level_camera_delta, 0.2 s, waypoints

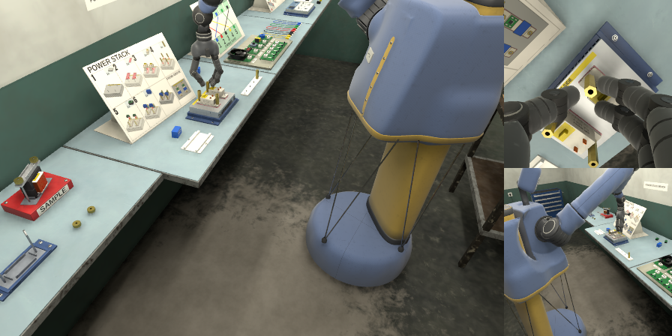R -172 651 1371, 1 100 0, 94 -1 33, 17, tips 0 -21 177, 15 19 179, -15 19 178. Base. Camera 1579, 2 63 77, 100 -3 0

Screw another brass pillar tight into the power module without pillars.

R503500502500447501499t500499500i500500500m500500500 B500500500
